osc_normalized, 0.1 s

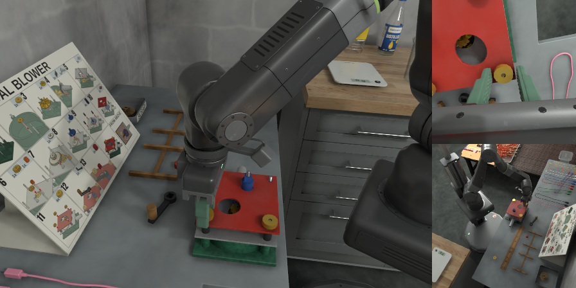R 378 329 101, 0 0 -100, -37 93 0, 35. Base. Camera 145 662 514, 46 -70 -55, -82 -57 3

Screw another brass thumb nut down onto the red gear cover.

[0.000, 0.000, 0.000, 0.000, 0.000, 0.000, 1.00, 0.000, 0.000, 0.000]
